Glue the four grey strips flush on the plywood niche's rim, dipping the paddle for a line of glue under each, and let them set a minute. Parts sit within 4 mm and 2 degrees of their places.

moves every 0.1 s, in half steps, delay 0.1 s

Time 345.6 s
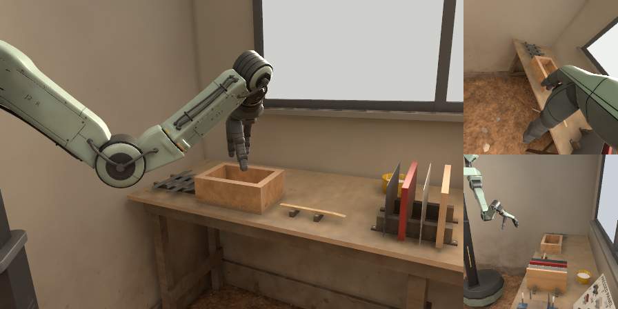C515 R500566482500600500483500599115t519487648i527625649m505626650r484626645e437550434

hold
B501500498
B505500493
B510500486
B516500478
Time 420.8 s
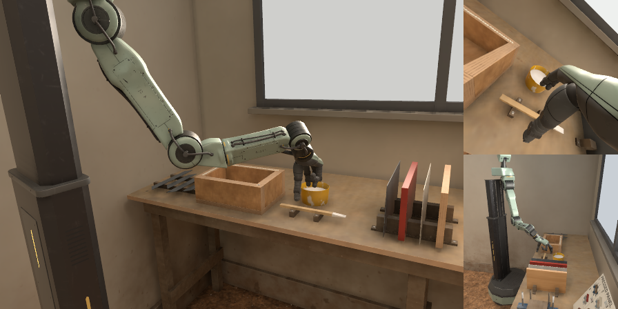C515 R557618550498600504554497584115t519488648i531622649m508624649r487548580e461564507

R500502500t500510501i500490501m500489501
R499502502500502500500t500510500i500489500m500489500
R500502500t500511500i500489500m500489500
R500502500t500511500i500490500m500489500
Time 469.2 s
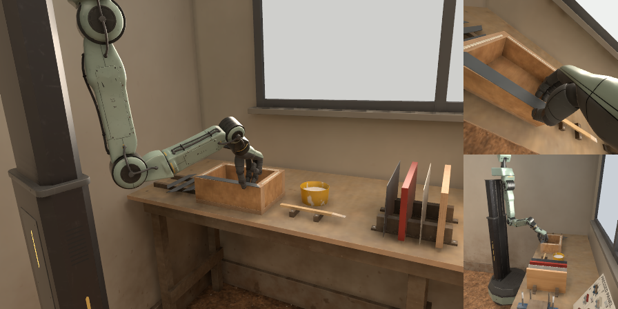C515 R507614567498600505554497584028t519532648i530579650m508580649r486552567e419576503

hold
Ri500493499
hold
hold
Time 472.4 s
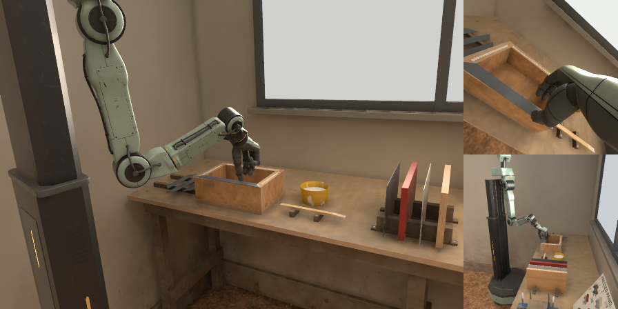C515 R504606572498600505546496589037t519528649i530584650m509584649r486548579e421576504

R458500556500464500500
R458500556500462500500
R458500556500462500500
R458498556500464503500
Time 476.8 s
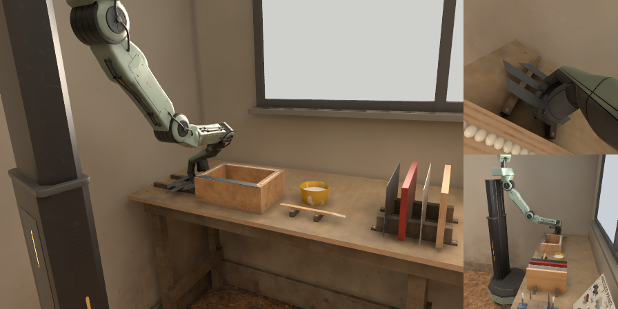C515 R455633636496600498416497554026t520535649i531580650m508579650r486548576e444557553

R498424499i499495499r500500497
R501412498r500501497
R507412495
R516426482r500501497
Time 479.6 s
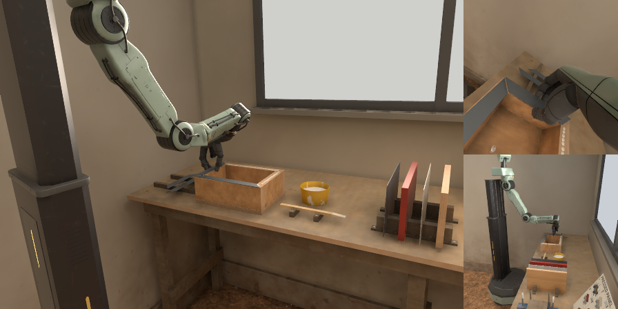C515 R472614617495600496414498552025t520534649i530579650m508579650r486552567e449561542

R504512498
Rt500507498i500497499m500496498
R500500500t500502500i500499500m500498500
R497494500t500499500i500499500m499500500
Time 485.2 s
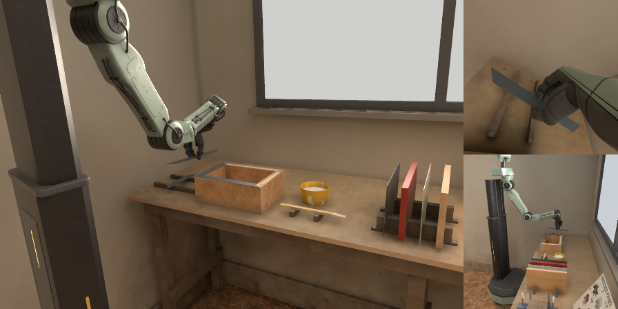C515 R454605639495600500431497572026t520533648i530578650m508578650r486550569e440561547

R556500481500536500500
R555502482501536498500
R555502482500534497500
R556500481498536499500
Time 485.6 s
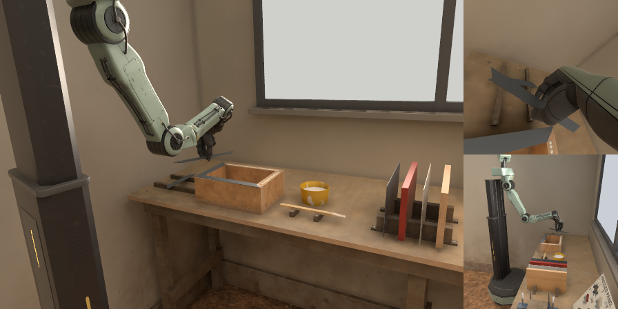C515 R466605635495600501454496588026t520533648i530578650m508578650r486551567e440564540

R556500481500536500500
R556500481501536498500
R555500482501536498500
R555500482498534499500
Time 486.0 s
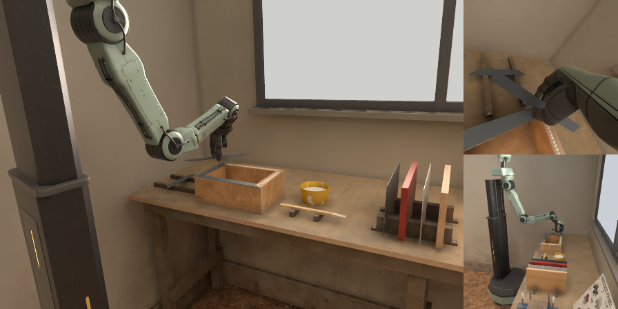C515 R479605631496600503480496598026t520533648i530578650m508578650r486551567e441566535

R556500481498534499500
R555500482501536498500
R555500482501536498500
R555500482498536499500
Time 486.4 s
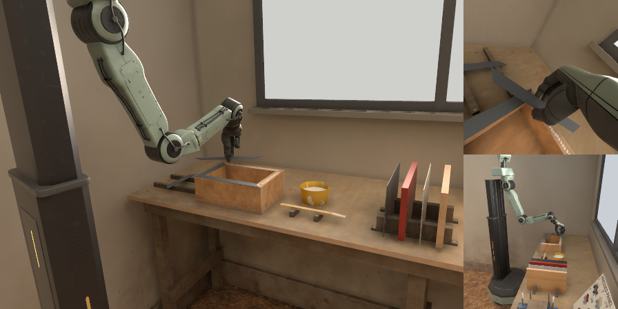C515 R491605627497600504508496600026t520533648i530578650m508578650r486551567e441568531

R556500481498536499500
R555500482501534498500
R555502482501534498500
R553502481498536499500
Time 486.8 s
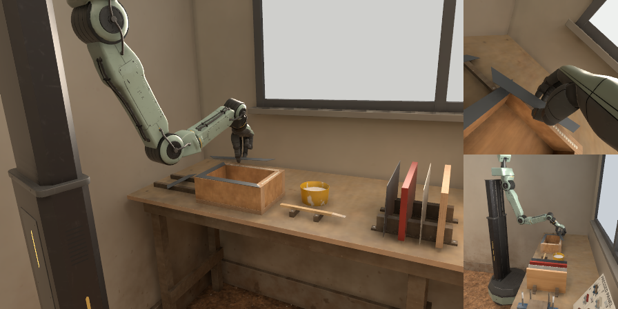C515 R504605623498600505534496594026t520533648i530578650m508578650r486551567e441568529

R549504483498532499500
R534516489501522498500
R519526495501514498500
R508520496
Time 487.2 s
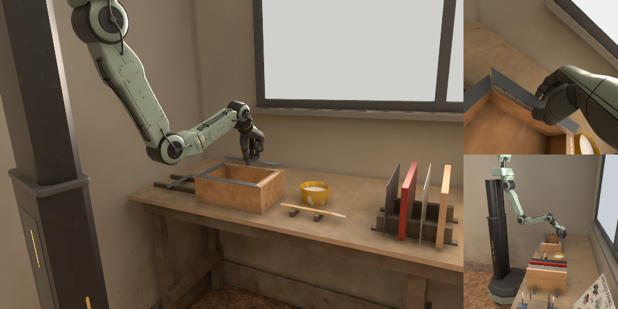C515 R513608620499600505553496585026t520533648i530578650m508578650r486551567e442568529

hold
hold
hold
R499506502498496499500
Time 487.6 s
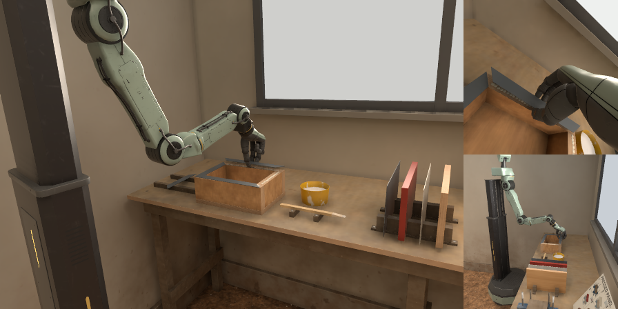C515 R514610619499600505554496584026t520533648i530578650m508578650r486551567e442568529

R496510502498492499500
hold
R500500500500498500500
hold
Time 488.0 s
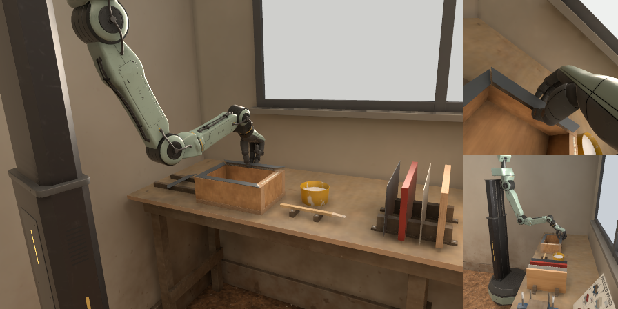C515 R514611620500600504551496586026t520533648i530578650m508578650r486551567e442568529

hold
R500502500
R500506500502500501500
R500512500
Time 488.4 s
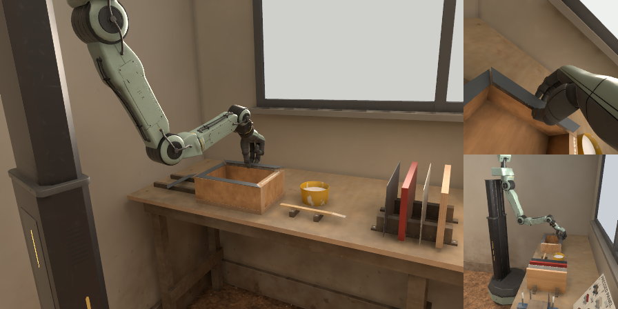C515 R514611620499600505551496586026t520533648i530578650m508578650r486551567e442568529

R500518497
R500520497
R498516496
R498512496
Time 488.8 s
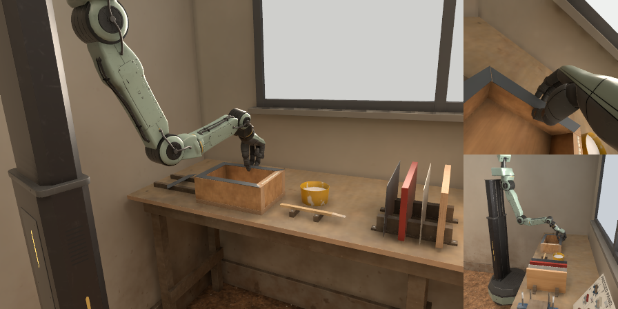C515 R514614619499600505551496586025t520533648i530578649m508578650r486551567e442568528

R498510499t500507499i500497500m500496499
R500502500t500502500i500499500m500499500
R500496503t500499500i500501500m500501500
R500494503
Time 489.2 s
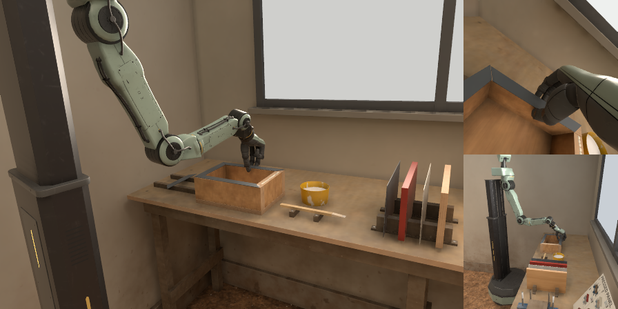C515 R514615619499600505551496586027t520532649i531578650m508578650r486551567e442568528

Ri500501500m500501500
Rt500500499i500501500m500501500
Rt500498500i500503500m500503500
Rt500496500i500504500m500504500
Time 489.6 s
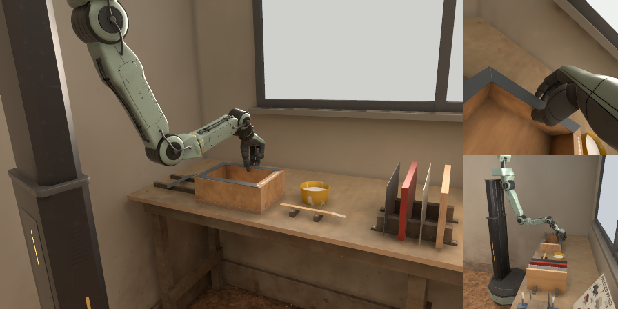C515 R513614619499600505551496586029t520531648i531579650m508579650r486551567e442568528

hold
Rt500498500m500504500r500499503
R500498500i500501500r500499506
R500482497i500501500r500499506
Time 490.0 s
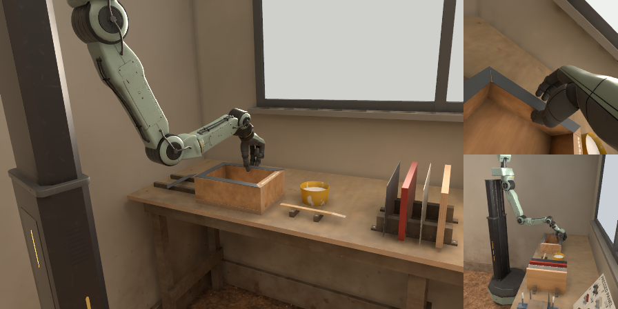C515 R514614619499600505551496586037t519527649i531583650m508584650r486550569e442568528

R500468490499500502500i500501500r500499507
R500474467501500506500i500501500r500499506
R499486440504500508500r500499505
R498494415504500511500r500499503
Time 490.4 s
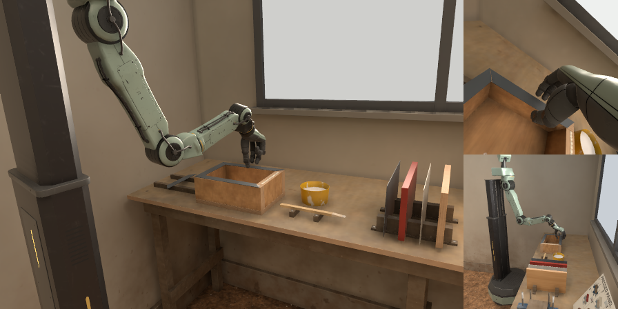C515 R513609614497600506551497586038t519527648i531584650m508585650r487549577e442569527

R498496399506500512500
R497496394504500514500r500500501
R496496392504500514500
R497496394504500514500
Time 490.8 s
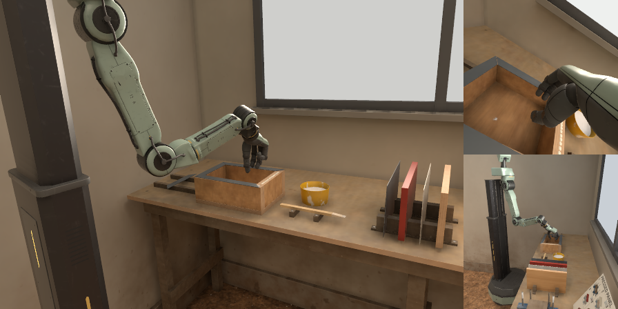C515 R513608592488599510552497586038t519527648i531584650m508585650r487548579e437572516

R497496394504500514500
R498496396503500512500
R499498405503500512500
R500504429501498511500
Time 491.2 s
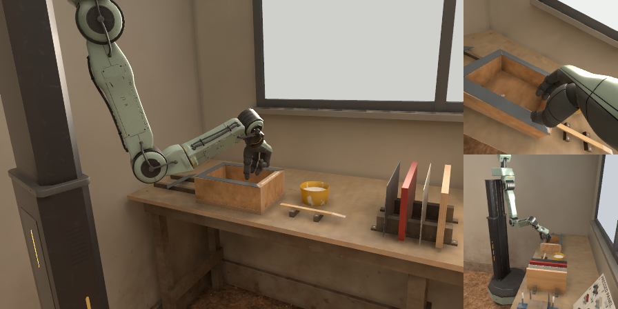C515 R511606569479597515552498585038t519527648i531584650m508585650r487548580e433574507

R500514454499498507500
R501522476
R500524487499500502500
R501516493
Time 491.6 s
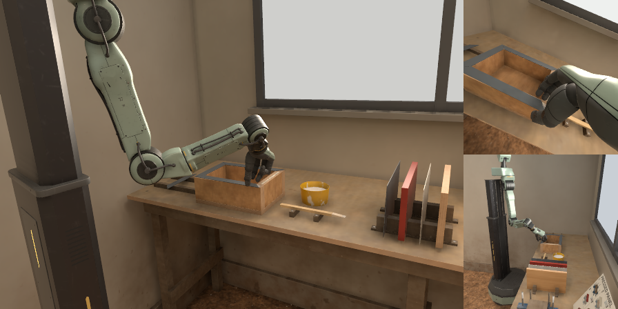C515 R511610560475596515552500586038t519527648i531584650m508585650r487548580e432574505

hold
R503504490
R505504484m500499500
R505502481
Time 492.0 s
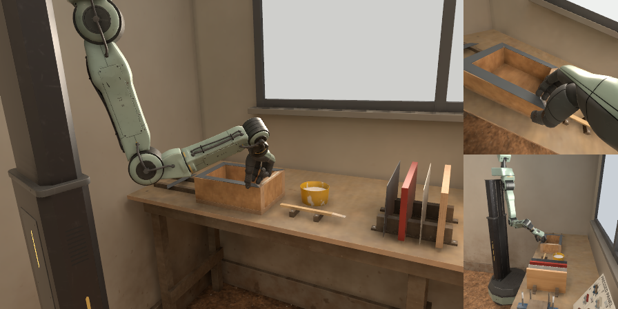C515 R512611558475596515552500586038t519527648i531584650m508585650r487548580e432574504

R505502478
R505502478
R503502480m499500500
R505502481
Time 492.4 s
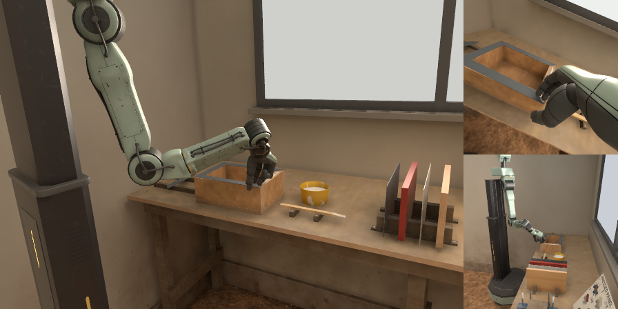C515 R513611554475596515552500586038t519527648i531584650m509585650r487548580e432574504

R506502479
R506500479
R505496478
R506488477
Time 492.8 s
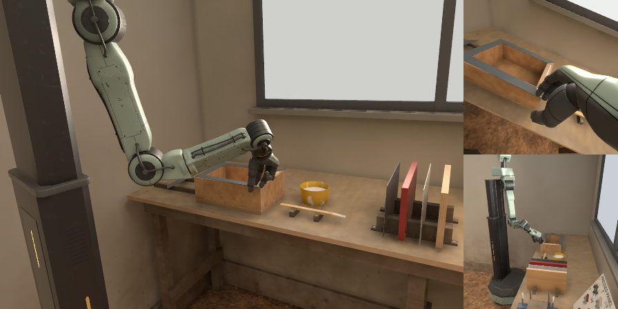C515 R514611549475596515552500586038t519527648i531584650m508585650r487548580e433574503

R505482478
R503488487
R501496496
hold
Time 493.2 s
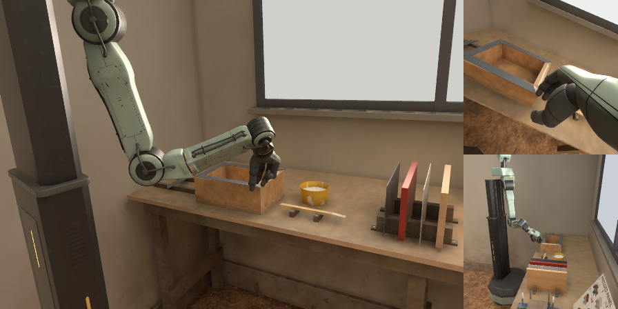C515 R515608546475596515552500586038t519527648i531584650m508585650r487548580e434574502

hold
hold
hold
hold
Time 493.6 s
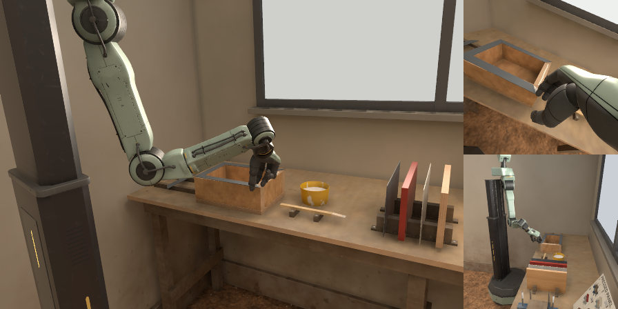C515 R515608546475596515552500586038t519527648i531584650m508585650r487548580e434574502

hold
R500482500
R498466503t500502500i500499500m500499500
R488474516501494498500t500506499i500497499m500497499r500500498
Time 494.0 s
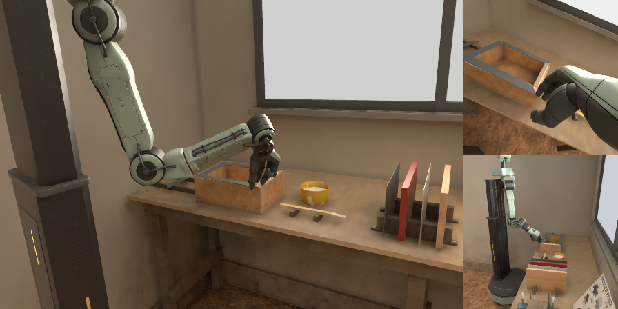C515 R515605546475596515552500586038t519527648i531584650m508585650r487548580e434574502

R474492533501486498500t500501500i500499500m501500500r500500501
R457500555501476496500i500501500r500500501
R442502574502470494500r500500501
R436502582504466495500
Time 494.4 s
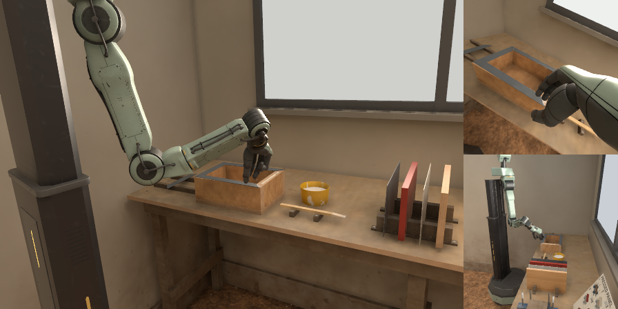C515 R507603555476596512539498592035t519529648i531584650m508584649r487548580e433574504

R436500582504466495500
R436500582502466494500t500499500
R436502582502466494500
R434502583504466495500
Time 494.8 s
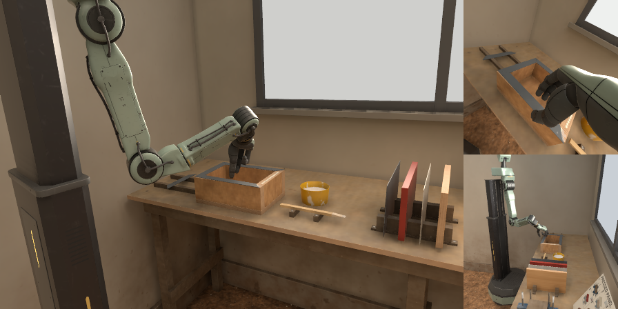C515 R493604573478597507514496599037t519528648i531584650m509585650r487548580e430575507

R434502583504466495500
R434502583504466495500
R434502583505466497500
R433502582505466497500
